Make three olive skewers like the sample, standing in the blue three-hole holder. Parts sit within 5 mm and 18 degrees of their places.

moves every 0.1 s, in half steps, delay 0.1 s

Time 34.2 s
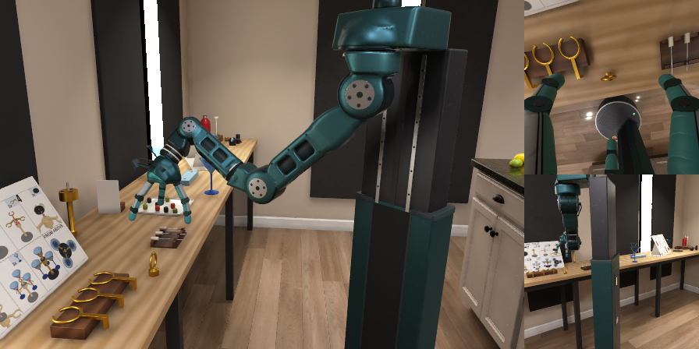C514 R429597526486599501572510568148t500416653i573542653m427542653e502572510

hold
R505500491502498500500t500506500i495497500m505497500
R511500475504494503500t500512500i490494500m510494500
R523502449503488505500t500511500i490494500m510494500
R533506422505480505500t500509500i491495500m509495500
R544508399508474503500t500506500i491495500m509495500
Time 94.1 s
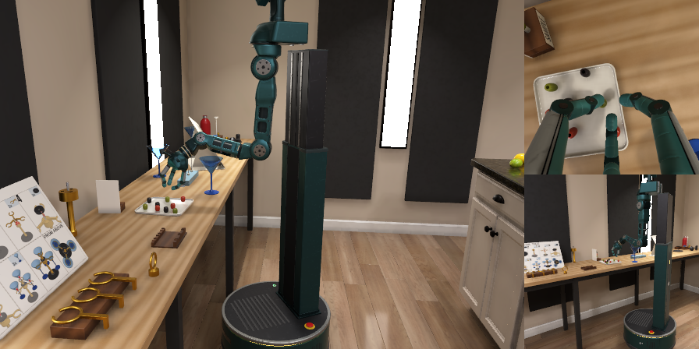C514 R398627688459591507568526568028t500478652i519511652m481511652e499584691

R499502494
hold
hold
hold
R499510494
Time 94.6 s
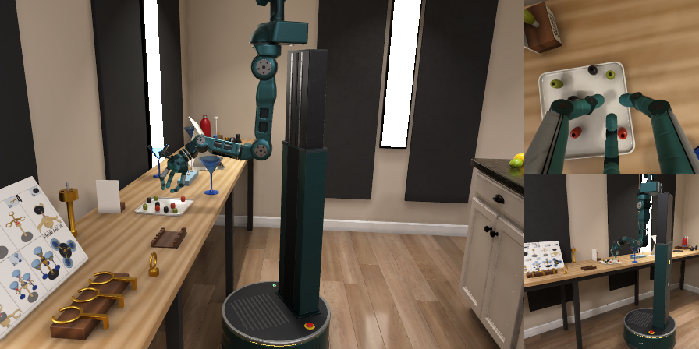C514 R398628687458590506567527569028t500478652i519511652m481511652e500584691

R500522488498500500500
R502534488
R501540494t500502500i498499500m502499500
R501536496t500502499i497498499m503498499
R500526498t500504499i495497498m505497498
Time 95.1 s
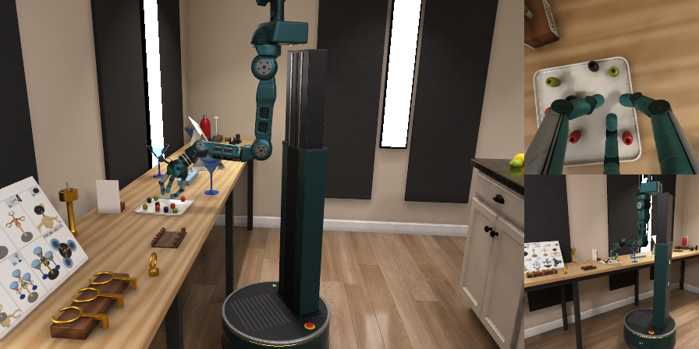C514 R398634685458591505567527569028t500478652i519511652m481511652e500584691

R500514500t500504500i497498500m503498500
R500506500t500503501i497499501m502499501
R500504500t500503501i498499501m502499501
Rt500504501i497498501m503498501
R500502500t500505500i496498500m504498500
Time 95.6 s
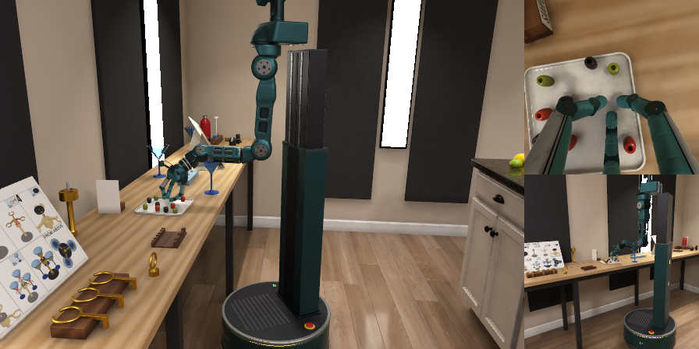C514 R398638685458591505567527569018t500483652i515509652m485509652e499584691

Rt500505500i496497500m504498500
Rt500506500i495497500m505497500
Rt500505500i495497500
Rt500501500i500500499m501500500
Rt500491500i507504500m494504500
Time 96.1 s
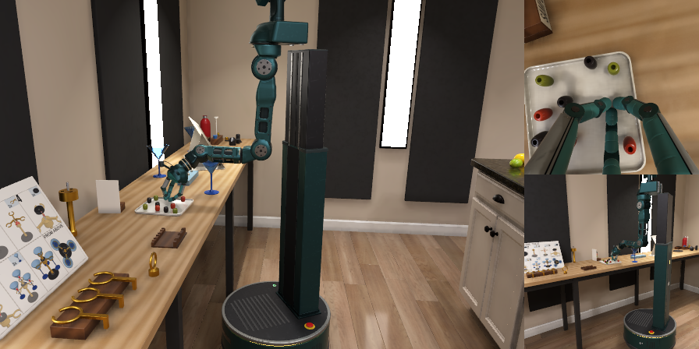C514 R398639685458591505567527569003t500491653i509505653m491505653e499584691

Rt500486500i511506500m490506500
hold
hold
hold
hold
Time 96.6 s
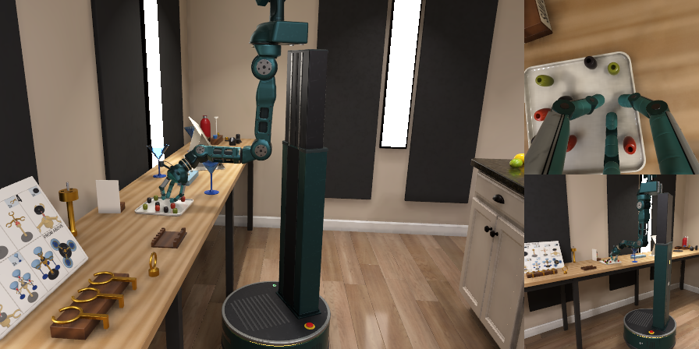C514 R398639685458591505567527569026t500478653i518511653m482510653e499584691

hold
R500498500
R500490500
R500480500
R500464500
R500450500
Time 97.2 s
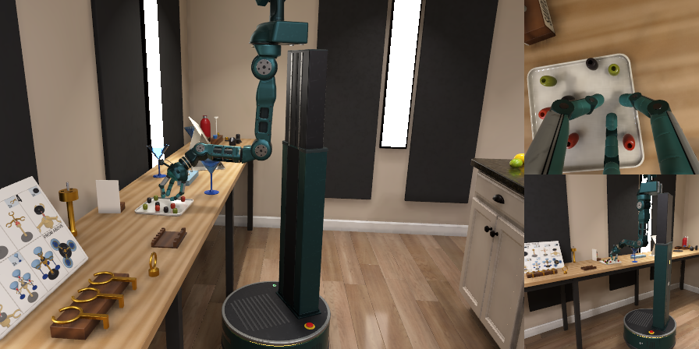C514 R398634685458591505567527569028t500478653i519511653m481511653e500584691

R500452500
R500462500
R500476500
hold
hold
